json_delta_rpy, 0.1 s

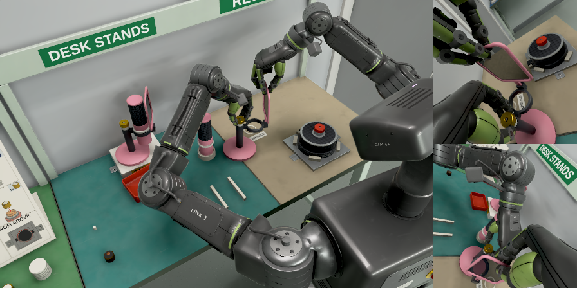R 501 16 1034, -1 6 -100, 40 91 5, 0, tips 15 38 124, 23 52 126, 6 55 125, -10 43 56, -22 42 50. L 522 88 932, 1 -1 -100, -39 92 -1, 17, tips 15 -30 124, 24 -63 125, 6 -62 125, -10 -41 58, -21 -40 53. Base. Camera -218 433 1647, 67 -24 -71, -38 -92 -4

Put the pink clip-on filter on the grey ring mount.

{"right": {"position": {"x": 0.3, "y": 0.3, "z": -0.1}, "thumb": {"thumb_x": -1.5, "thumb_y": 0.5, "thumb_z": -0.5}}, "left": {"grip": 0.02, "ring": {"ring_x": -0.4, "ring_y": -0.9, "ring_z": -1.2}, "little": {"little_x": -0.4, "little_y": -1.0, "little_z": -1.0}}}
